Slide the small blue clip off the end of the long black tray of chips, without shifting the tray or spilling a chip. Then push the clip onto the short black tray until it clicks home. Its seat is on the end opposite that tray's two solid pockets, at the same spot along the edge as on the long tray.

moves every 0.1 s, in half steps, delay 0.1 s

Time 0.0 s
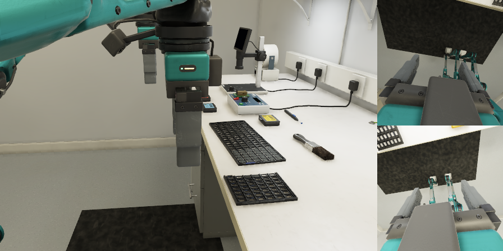C522 R498545343500600500510500401094e464502279 L473542444500600500510500401094e403492464

hold
L500500502500498500500
L498500510500494498500
L495498521499486494500
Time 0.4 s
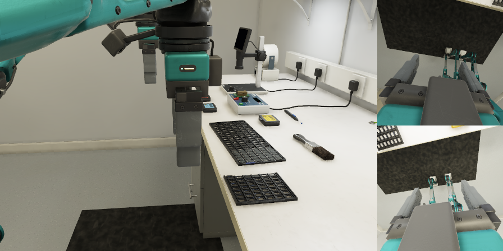C522 R498545343500600500510500401094e464502279 L473542444500600500511500401094e402492464

L493498533497476491500
L489502543498468490500
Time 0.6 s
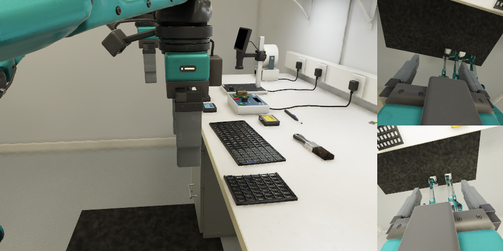C522 R498545343500600500510500401094e464502279 L473542446502600500516499401094e401493465

L486506552496460487500
L483510556492452485500e449536527
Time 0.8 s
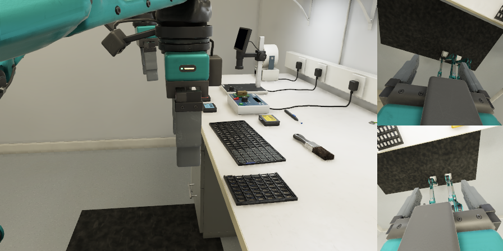C522 R498545343500600500510500401094e464502279 L472542451506600499528497404094e397495468

L485516556489448482500e447544526
L488522551485446481500e451560529
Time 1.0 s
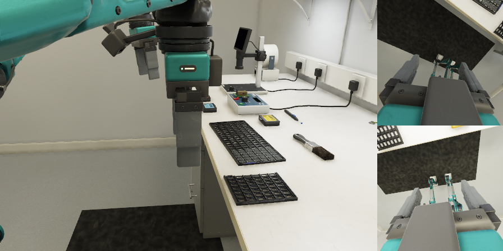C522 R498545343500600500510500401094e464502279 L470543457513599498544492411094e391500471

L491532543480444483500e457570528
L501540531478444484500e468576523
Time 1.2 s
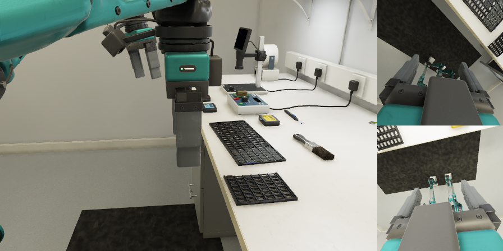C522 R498545343500600500510500401094e464502279 L468545463521598495561483423094e385506474

L512542516474448484500e483582520
L522542499472452484500e494586515
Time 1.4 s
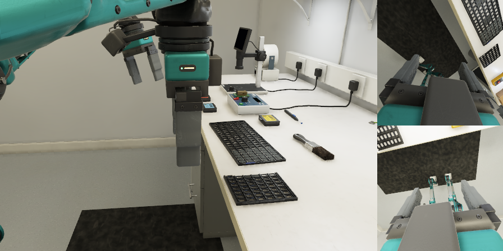C522 R498545343500600500510500401094e464502279 L468550466528596492575473440094e382515477

L533540481470456485500
Re500500500 L544534464470462487500e521586505
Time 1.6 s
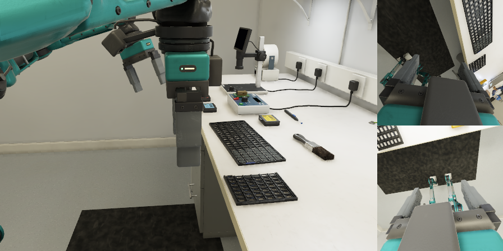C522 R498545343500600500510500401094e464502279 L471554467536592488582462458094e381525478

L552526451470468487500e532580501
L558514438472474488500e541570496
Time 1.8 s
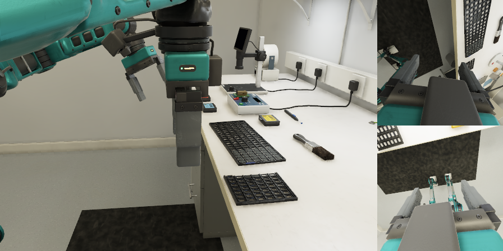C522 R498545343500600500510500401094e464502279 L475558463543589483586454476094e383535479

L555508432473478490500e548560491
L553496429475484490500e548548489
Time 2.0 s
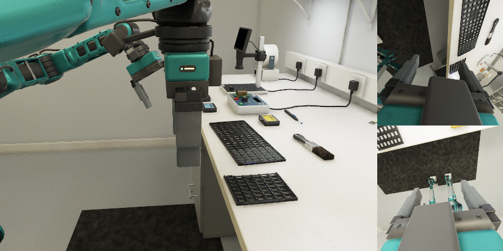C522 R498545343500600500510500401094e464502279 L482560456549584478585448490094e388543479

L547490432479488491500e544538489
L540488439483490491500e542526488
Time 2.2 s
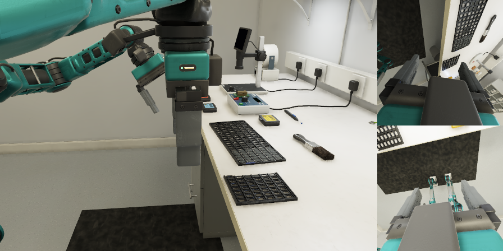C522 R498545344500600500510500401094e464502279 L488560448554580473583445501094e393548477

L530486448485494494500e534518489
L520488461488496496500e526512492
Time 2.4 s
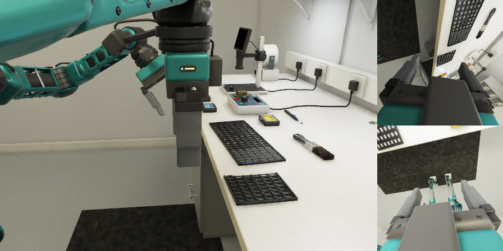C522 R498545343500600500510500401094e464502279 L492559441557576470581442508094e398551476

L512492476494498497500e517506495
hold
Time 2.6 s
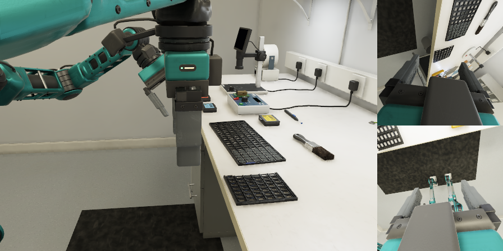C522 R498545343500600500510500401094e464502279 L495557437559574468580442512094e402553475

hold
L500500500
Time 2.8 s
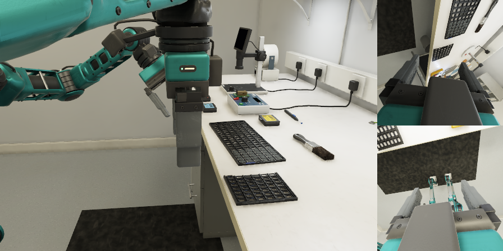C522 R498545343500600500510500401094e464502279 L495557435559574467580441513094e403553475

hold
L509506497502498502460
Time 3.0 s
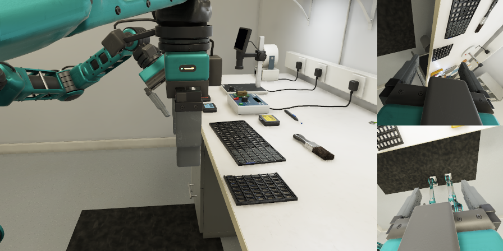C522 R498545343500600500510500401094e464502279 L495557435559573467580441513094e403553475

L534518487506496511460
L556528476511492522460
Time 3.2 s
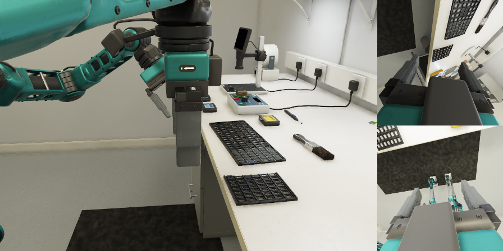C522 R498545343500600500510500401094e464502279 L497558435558575469581442513094e404554474

L565532472512490524460
L565530472515490523460
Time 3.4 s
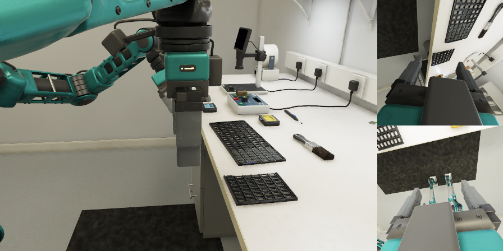C522 R498545344500600500510500401094e464502279 L504562432552581474585450513076e414555470

L565530472515492523467
L565532472515492523500
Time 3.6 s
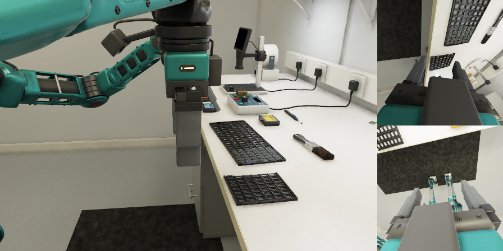C522 R498545344500600500510500401094e464502279 L511565428545587480589457513058e425555464

L563532471515490523500
L563530471515490523500
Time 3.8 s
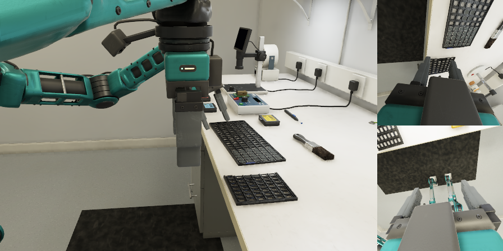C522 R498545343500600500510500401094e464502279 L519569425537592487592464514040e435554457

L565530472513490522500
L561528475513490522500
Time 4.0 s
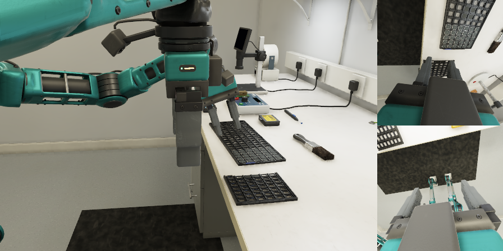C522 R498545343500600500510500401094e464502279 L526572422529595493595472516039e444551449

L550524479511492518500
L541520482508494513500
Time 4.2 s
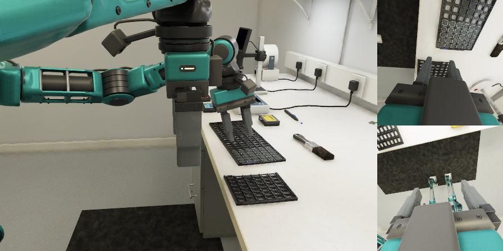C522 R498545343500600500510500401094e464502279 L532575419521598498596480518039e451546438

L537518485506496511500
L524512490505498507500
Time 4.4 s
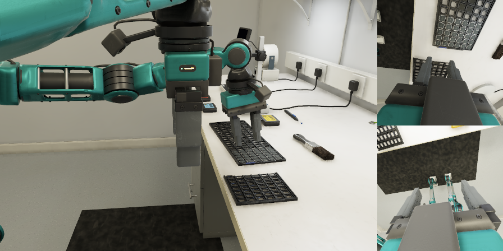C522 R498545343500600500510500401094e464502279 L536577417516599502597484519039e456542429

L509506495502498502500
hold
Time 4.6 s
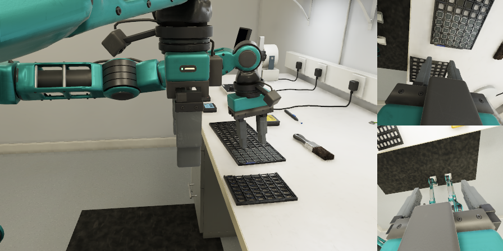C522 R498545343500600500510500401094e464502279 L538578416513599504597486520039e459537421

hold
L502520502500500502500
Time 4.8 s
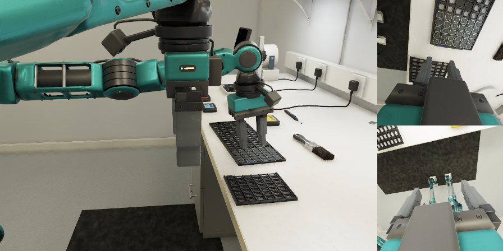C522 R498545344500600500510500401094e464502279 L538578416513599503597486520039e459537421

L501540504499502504500
L501548504499502504500
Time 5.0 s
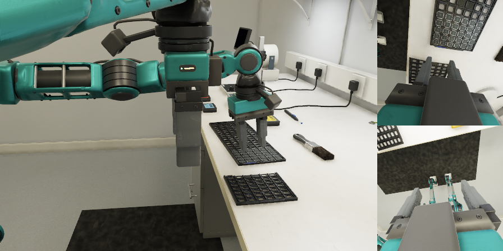C522 R498545343500600500510500401094e464502279 L538581417512599503597487520039e459537420

L501542504499502504500
L500530502
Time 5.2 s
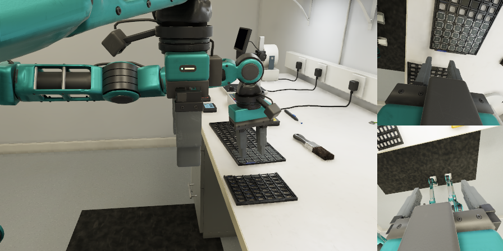C522 R498545344500600500510500401094e464502279 L538586417510599503597489519039e459539419

L500518502
L500512502
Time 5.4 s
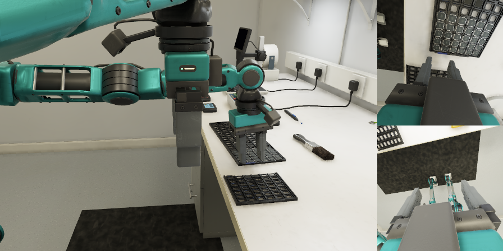C522 R498545343500600500510500401094e464502279 L538589417510599503598490519039e460539417

L500510502
hold
